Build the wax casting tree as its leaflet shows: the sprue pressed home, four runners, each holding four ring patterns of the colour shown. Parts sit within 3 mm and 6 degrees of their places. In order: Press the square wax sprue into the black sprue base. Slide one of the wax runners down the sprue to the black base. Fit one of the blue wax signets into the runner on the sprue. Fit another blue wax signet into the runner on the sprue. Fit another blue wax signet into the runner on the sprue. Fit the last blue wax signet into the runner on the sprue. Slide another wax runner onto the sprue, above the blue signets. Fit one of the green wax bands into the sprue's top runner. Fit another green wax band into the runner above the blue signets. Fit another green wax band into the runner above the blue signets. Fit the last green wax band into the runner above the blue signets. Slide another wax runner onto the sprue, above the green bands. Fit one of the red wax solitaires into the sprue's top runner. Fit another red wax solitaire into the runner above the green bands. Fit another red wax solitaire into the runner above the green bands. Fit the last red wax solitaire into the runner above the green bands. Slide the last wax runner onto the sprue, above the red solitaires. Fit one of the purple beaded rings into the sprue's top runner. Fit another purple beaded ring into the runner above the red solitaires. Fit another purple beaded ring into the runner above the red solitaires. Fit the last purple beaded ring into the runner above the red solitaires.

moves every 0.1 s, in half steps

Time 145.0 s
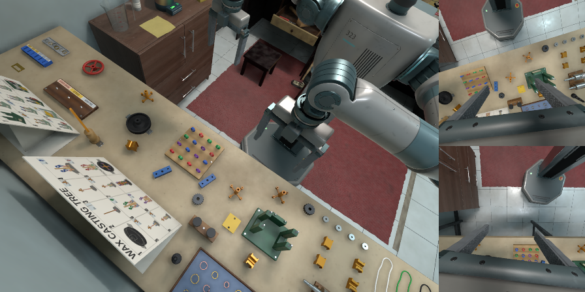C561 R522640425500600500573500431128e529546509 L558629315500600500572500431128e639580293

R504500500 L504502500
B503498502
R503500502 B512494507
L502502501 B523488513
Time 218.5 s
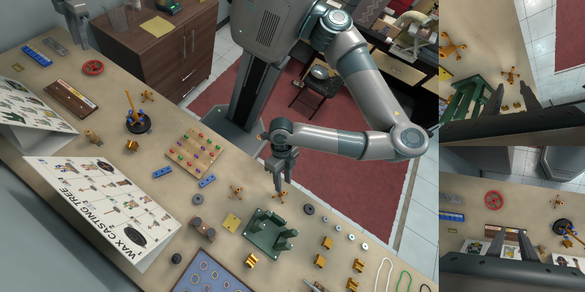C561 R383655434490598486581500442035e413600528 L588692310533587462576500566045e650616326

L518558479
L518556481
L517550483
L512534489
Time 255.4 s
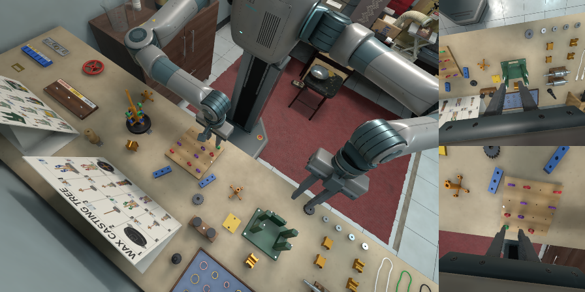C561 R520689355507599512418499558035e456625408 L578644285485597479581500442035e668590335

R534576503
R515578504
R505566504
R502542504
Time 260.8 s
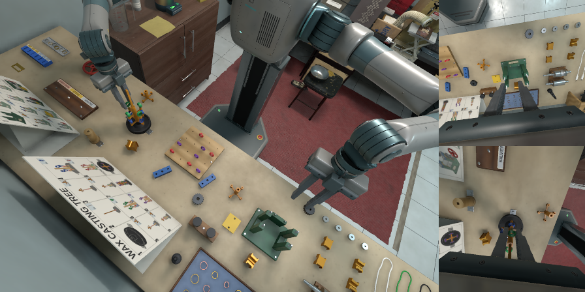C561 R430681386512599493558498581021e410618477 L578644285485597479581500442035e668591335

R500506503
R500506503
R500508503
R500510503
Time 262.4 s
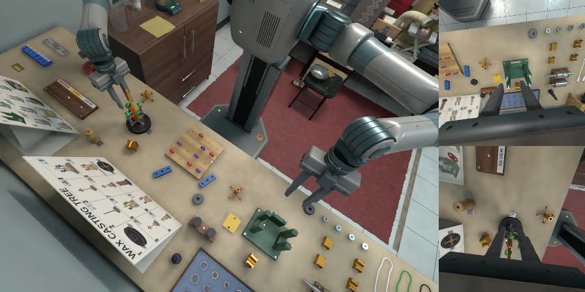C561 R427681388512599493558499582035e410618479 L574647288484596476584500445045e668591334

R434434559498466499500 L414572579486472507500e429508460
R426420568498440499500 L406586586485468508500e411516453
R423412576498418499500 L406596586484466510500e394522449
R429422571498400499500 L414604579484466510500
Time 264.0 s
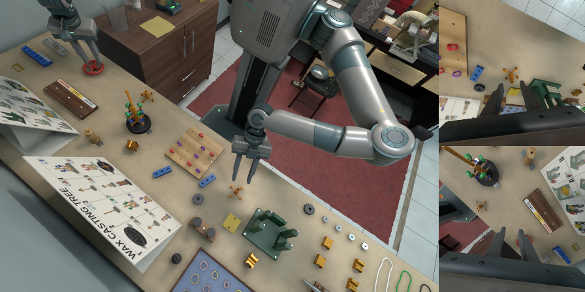C561 R397658418497599516402500482035e408599495 L545688314493587450599500486045e628608320

R476496532502376501500
R476496532502376501500
R477496530502376501500
R477496530502376501500
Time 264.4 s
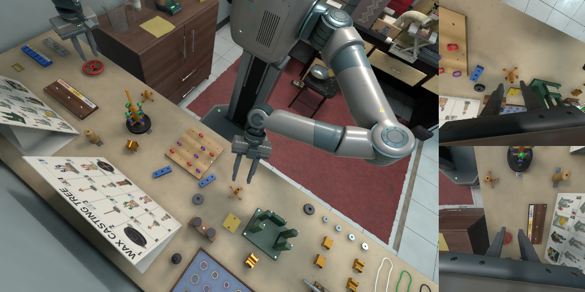C561 R393657423487599510435499424035e408599502 L545688314493587450599500486045e629608320

R477496530500376500500e503502542
R477496530500376500500e505502546
R477496530502376501500e507502548
R478496532502376501500e508504546
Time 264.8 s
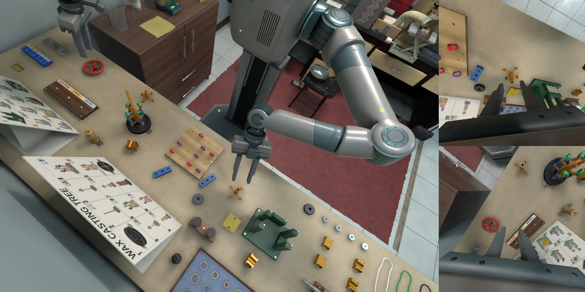C561 R389656428483599500498500400035e409599513 L545688314493587450599500486045e629608320

R478496532500376503500e508510541
R477496530499376502500
R478496529499380502500
R482496527499396502500
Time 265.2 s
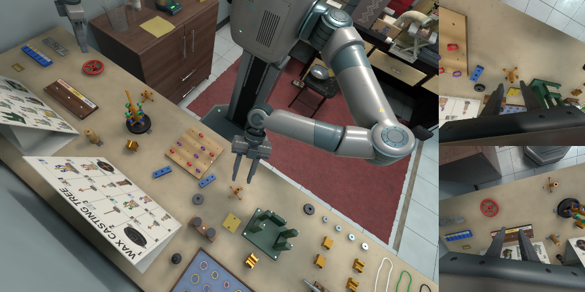C561 R385656432487598489561499421035e412600524 L545688314493587450599500486045e629608320

R488498521502418501500
R494500513502448501500
hold
hold
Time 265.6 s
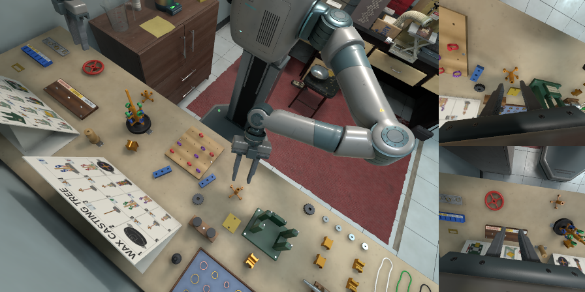C561 R383656434490599486581500441035e413601528 L545688314493587450599500486045e629608320

hold
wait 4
R503498500 L504502501
R506496500 L506504500
hold
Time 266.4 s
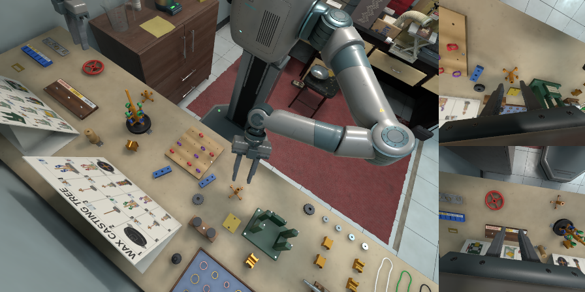C561 R383655434490599486581500442035e413601528 L545688314493587450599500486045e629608320

R506498500
hold
hold
hold
L499520492
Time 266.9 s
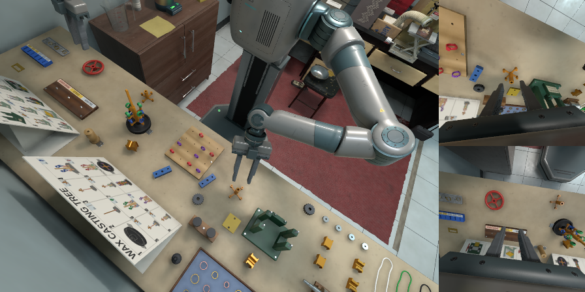C561 R383655434490599486581500442035e413601528 L545688313493587450599500486045e629608320

L497538482
L497554476
L496558473
L498556475
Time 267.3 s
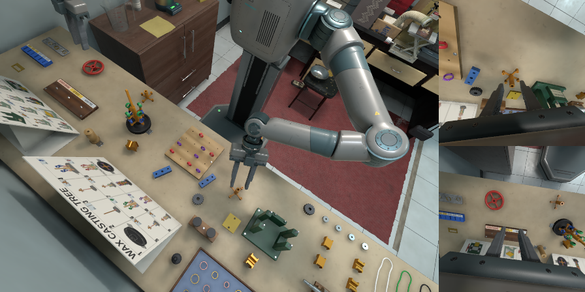C561 R383655434490599486581500442035e413601528 L544696309493587450599500486045e628612320

L498550477
L502534486
hold
L503508500
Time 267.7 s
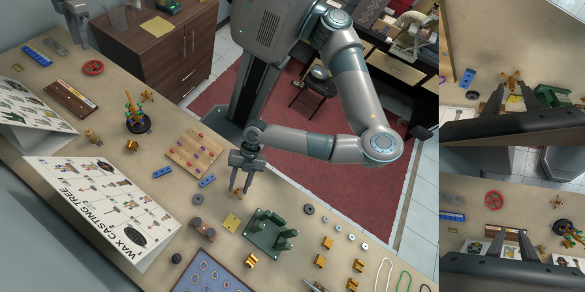C561 R383655434490599486581500442035e413601528 L544701307493587450599500486045e628615320

hold
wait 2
L502502501500500500460
L502502501500500500460
L502502501500500500460
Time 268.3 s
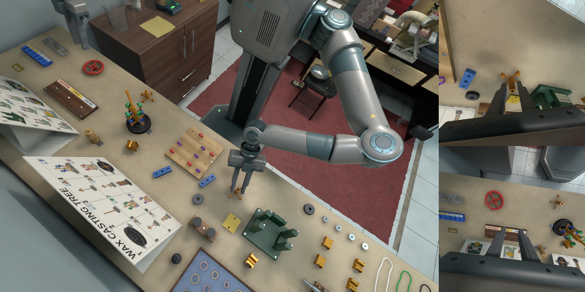C561 R383655434490599486581500442035e413601528 L544702307493587450599500486016e628615320

L503502503500500500484
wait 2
L503486500
L503458500
L503422500e495456496
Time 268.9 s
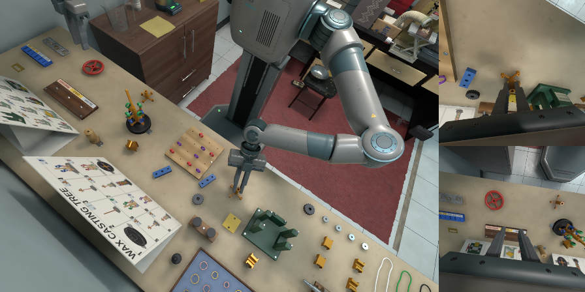C561 R383655434490599486581500442035e413601528 L544699307493587450599500486016e628614320

L503394503e498442496
L498376506500502500500e497428495
L491368511500504500500
L476366519500508500500
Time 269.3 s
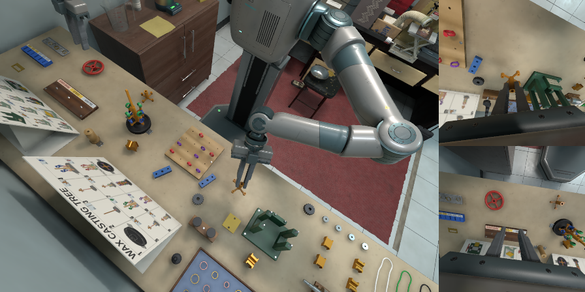C561 R383655434490599486581500442035e413601528 L543681307492586450599500485016e630603320

L460370529500514500500
L440382543501520498500
L420396558500526500500
L402416572500532500500
